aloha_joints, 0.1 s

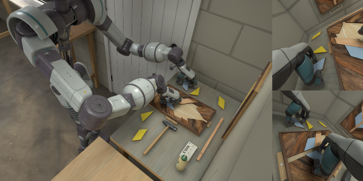R joints 78 20 -101 96 34 -56 70, 636 143 883, 0 2 -100, 90 44 1, 19, tips 24 30 134, 25 84 136, 9 55 79. L joints 19 29 -6 102 20 -74 19, 670 371 878, 0 0 -100, -99 -13 0, 27, tips 24 -25 133, 25 -91 135, 8 -55 93. Torso joints 569. Base. Camera 804 -719 1897, -30 62 -73, 89 46 3
[0.340, 0.514, -0.107, 1.775, 0.351, -1.300, 0.323, 0.23, 0.024, -0.025, 0.133, 0.025, -0.091, 0.135, 0.008, -0.055, 0.093, 1.368, 0.354, -1.767, 1.683, 0.602, -0.978, 1.229, 0.16, 0.024, 0.030, 0.134, 0.025, 0.084, 0.136, 0.009, 0.055, 0.079, 0.569, 0.000, 0.000, 0.000]

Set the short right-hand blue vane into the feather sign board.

[0.333, 0.509, -0.110, 1.759, 0.343, -1.275, 0.321, 0.23, 0.024, -0.025, 0.133, 0.025, -0.091, 0.135, 0.008, -0.054, 0.092, 1.367, 0.360, -1.767, 1.685, 0.602, -0.974, 1.226, 0.03, 0.025, 0.041, 0.130, 0.027, 0.072, 0.131, 0.009, 0.055, 0.080, 0.569, 0.000, 0.000, 0.000]
